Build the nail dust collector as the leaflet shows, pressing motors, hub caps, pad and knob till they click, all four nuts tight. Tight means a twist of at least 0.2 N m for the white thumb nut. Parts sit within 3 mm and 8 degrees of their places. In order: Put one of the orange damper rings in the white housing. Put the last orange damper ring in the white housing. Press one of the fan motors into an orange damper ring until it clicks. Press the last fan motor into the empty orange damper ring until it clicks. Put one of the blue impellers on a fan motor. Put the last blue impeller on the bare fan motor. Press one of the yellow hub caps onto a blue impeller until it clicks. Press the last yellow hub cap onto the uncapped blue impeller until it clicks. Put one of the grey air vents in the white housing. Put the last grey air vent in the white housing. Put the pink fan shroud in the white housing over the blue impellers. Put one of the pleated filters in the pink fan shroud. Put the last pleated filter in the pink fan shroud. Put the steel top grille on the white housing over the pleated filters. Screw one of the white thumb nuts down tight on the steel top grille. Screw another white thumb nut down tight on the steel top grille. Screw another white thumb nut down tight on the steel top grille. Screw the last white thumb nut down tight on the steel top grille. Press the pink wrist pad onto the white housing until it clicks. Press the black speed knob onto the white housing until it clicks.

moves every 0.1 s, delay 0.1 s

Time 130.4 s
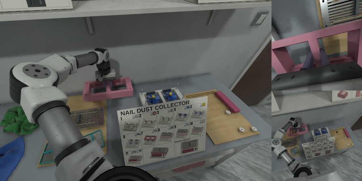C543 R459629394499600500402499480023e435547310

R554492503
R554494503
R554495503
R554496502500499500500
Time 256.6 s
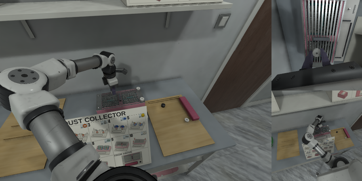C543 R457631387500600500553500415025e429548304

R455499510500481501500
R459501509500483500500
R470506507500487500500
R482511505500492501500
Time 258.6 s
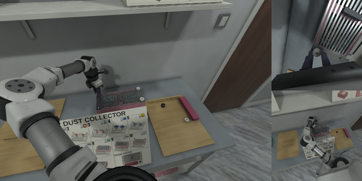C543 R436638388500600500574500432025e425554302

R500505500
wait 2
R499502500
R499500499
hold
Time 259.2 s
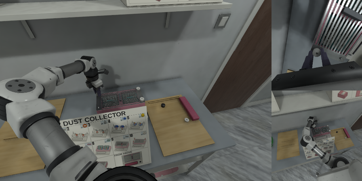C543 R436638388500600500574500432025e425554302

hold
R500500500
R500502500
R500504500
R500503500
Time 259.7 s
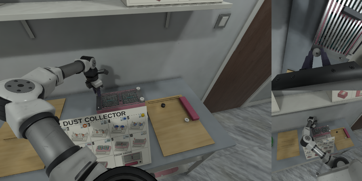C543 R435638388500600500574500432025e425554302

hold
hold
R500503500
R500504500500504500500
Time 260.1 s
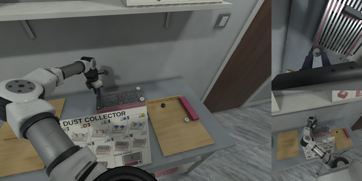C543 R435639388500600500574500432025e425554302

R500504501500523500500
R500502501500544500500
R500502501500556500500
R500502501500559500500
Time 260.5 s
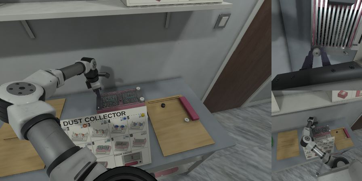C543 R435640388500600500531500405025e424557302

R500502501500559500500
R500502501500559499500
R500501500500559499500
R500501500500559500500
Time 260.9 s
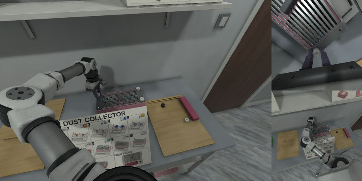C543 R435640388500600500459500409025e423560301

R500501500500558500500
R500501500500558499500
R500501500500558499500
R500501500500558499500
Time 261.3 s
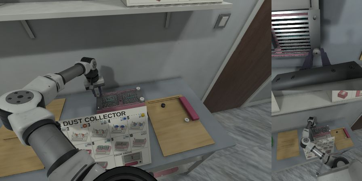C543 R435640388500600500402500480025e422563300

R500501500500558499500
R500501500500558499500
R500501500500558499500
R500501500500559499500
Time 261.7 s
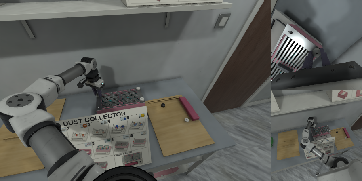C543 R436640388499600500419500559025e421566300

R500501500500559499500
R500501500500558499500
R500501501500558499500
R500501501500558500500
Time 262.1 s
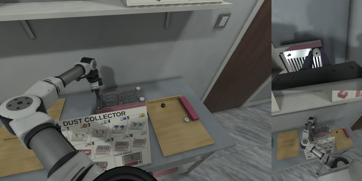C543 R436640388500600500490500600025e421568300

R500501501500558500500
R500501501500558500500
R500501501500558500500
R500501501500556500500
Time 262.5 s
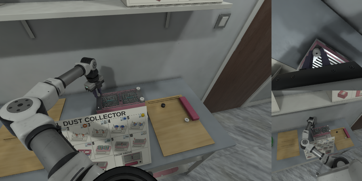C543 R436640388500600500559500581025e421569300

R500501501500545500500
R500501501500531500500
R500501501500518500500
R500501501500510500510
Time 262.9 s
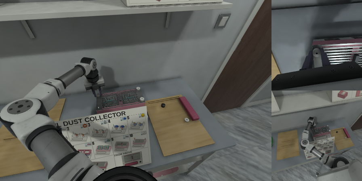C543 R435640388500600500594500534025e420570299

R500501501500504500508
R500501501500501500500
hold
R500500500500496500500
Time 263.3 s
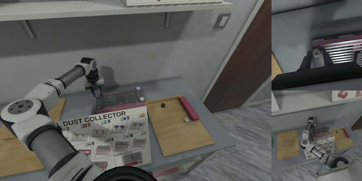C543 R435640388500600500595500530033e421571299

R501499500500477500500
R500500500500456500500
R500500500500444500500
R500500500500442500500
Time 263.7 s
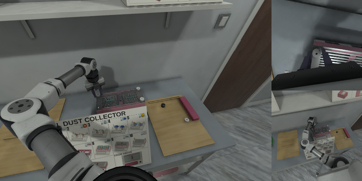C543 R435640388500600500568500574033e421570300

R500500500500442500500
R500500500500442500500
R500500500500442500500
R500500500500442500500
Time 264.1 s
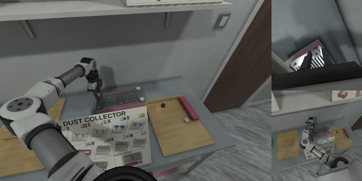C543 R435640388500600500491500600033e421568300

R500500500500442500500
R500500500500442500500
R500500500500442500500
R500500500500442500500
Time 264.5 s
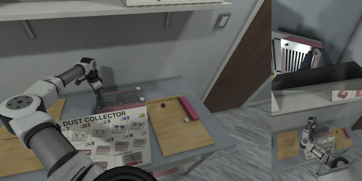C543 R435640388500600500420500560033e421566300

R500500500499442500500
R500500500499442500500
R500500500500442501500
R500500500500442501500
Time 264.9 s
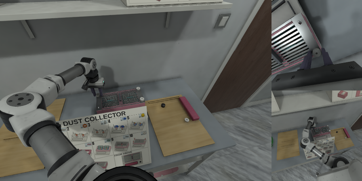C543 R435640388500600500402500481033e422564300

R500500500500442500500
R500500500500441500500
R500500500500441500500
R500499500500442500500
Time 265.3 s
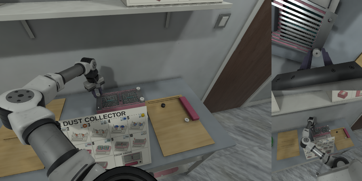C543 R436640388500600500440500420033e423562301

R500500499500442500500
R500500500499442501500
R500500500499442501500
R500500500500444500500
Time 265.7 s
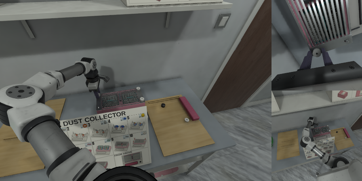C543 R436640388500600500529500404033e424558302

R500500500500456500500
R500500500500469500500
R500500500500482500500
R500500500500490500500
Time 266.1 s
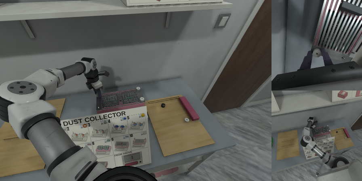C543 R436640388500600500571500430033e425555302

hold
R500500500500499500500
hold
R500500500500500500482
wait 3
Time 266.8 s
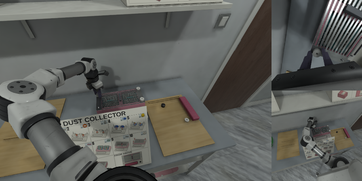C543 R436640388500600500574500432032e425555302

hold
hold
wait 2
R500500500500523500500
R500500500500546500500
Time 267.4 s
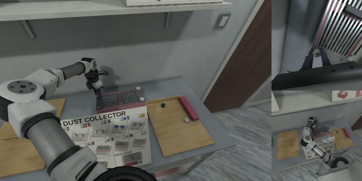C543 R436640388500600500574500432026e425555302

R500500500500557500500
R500500500500558500500
R500500500500558500500
R500500500500558499500
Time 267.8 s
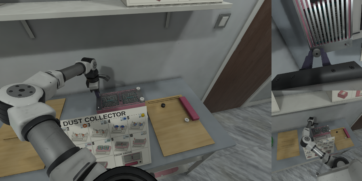C543 R436640388500600500510500400026e424558301

R500500501500558499500
R500500501500559499500
R500500501501559499500
R500500501501558499500
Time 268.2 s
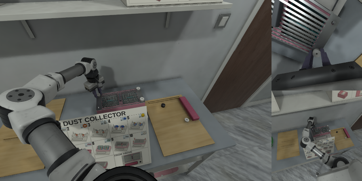C543 R436640388500600499432499426026e423562301

R500500501501558499500
R500500501501558499500
R500500501501558499500
R501500501500558499500
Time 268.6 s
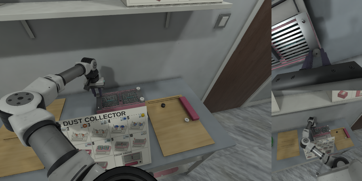C543 R435640388499600500400499501026e422564300

R501500501500558499500
R501500501500558499500
R501500501500558499500
R501500501500559499500
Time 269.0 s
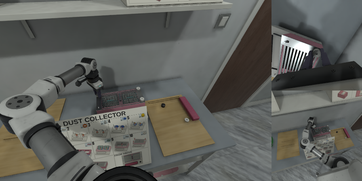C543 R435640388499600500441499581026e421567300

R501500501500559499500
R501500501500558499500
R501500501499558499500
R501500501500558499500
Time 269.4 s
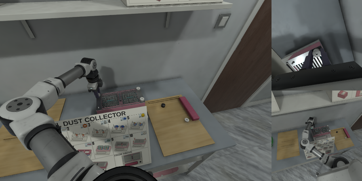C543 R435640388499600500511500599026e421568299

R501500501500558500500
R501500501500556500500
R501500500500547500500
R501500500500535500500
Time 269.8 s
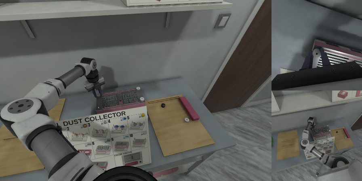C543 R435640388500600500585500553025e421570300

R501500500500522500500
R501500500500512500510
R501500500500505500508
hold
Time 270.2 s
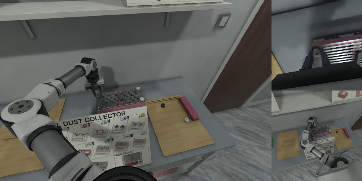C543 R436640388500600500596500526026e421571299

hold
R500500500500496500500
R499500500500476500500
R499500500500455500500
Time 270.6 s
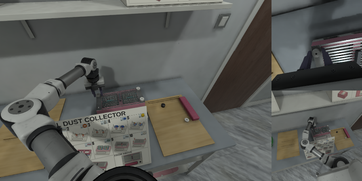C543 R436640388500600500595500531034e421570300

R500500500500444500500
R500500500500443500500
R500500500500442500500
R500499500500442500500
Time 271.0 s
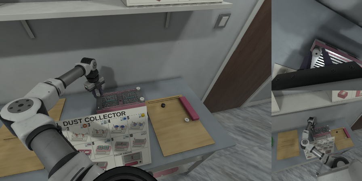C543 R436640388500600500545500589034e421569300

R500499500500442500500
R500500500500442500500
R500501500500442500500
R500500500500442500500
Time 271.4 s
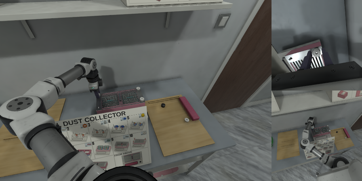C543 R436640388500600500464500593034e421567300

R500500500500442500500
R500500500500442500500
R500500500500442500500
R500500500499442500500
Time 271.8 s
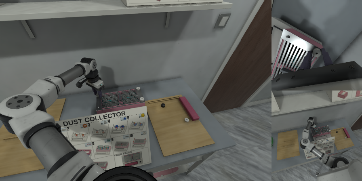C543 R436640388500600500407500536034e421565300

R500500500499442500500
R500500500500441501500
R500500500500442501500
R500500500500442500500
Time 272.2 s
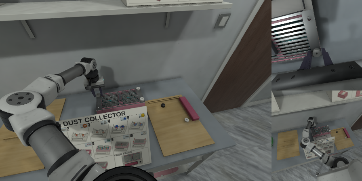C543 R436640388500600500411500455034e422563301

R499500500500442500500
R500500500500442500500
R501500500500442500500
R500500500500442501500e502494501
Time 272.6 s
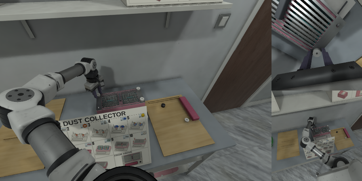C543 R436640388500600500474500404034e423560301

R500499500500442500500
R500500500499444500500
R500500500499455500500
R500500500500469500500
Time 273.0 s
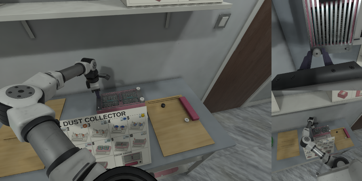C543 R436641388500600500544500410034e424558301

R499500499500482500500
R499500500500490500500
hold
R501500500500499500500
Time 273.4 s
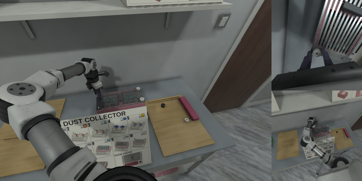C543 R436640388500600500570500429034e425557302

hold
R500500500500500500482
hold
hold
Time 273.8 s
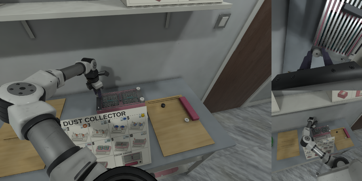C543 R436640388500600500571500429034e425557302

hold
hold
hold
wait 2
R500500500500523500500
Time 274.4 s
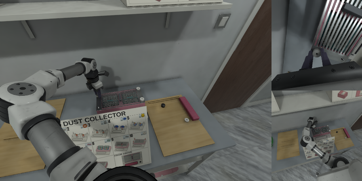C543 R436641388500600500571500429026e425557302

R500500500500546500500
R500500500500557500500
R500500500500558500500
R500500500500558500500
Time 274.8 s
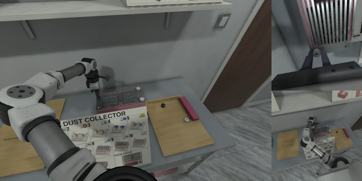C543 R436641388500600500506500400026e423560301

R500500501500558499500
R500500501500559499500
R500500501500559499500
R500500501501558499500
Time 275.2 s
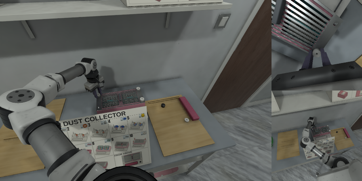C543 R436641388500600499429499429026e422563301

R500500501501558499500
R500500501501558499500
R501500501501558499500
R501500501500558499500
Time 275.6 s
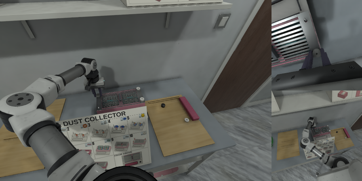C543 R436641388499600500400499505026e422565300

R501500501500558499500
R501500501500558499500
R501500501500558499500
R501500501500559499500
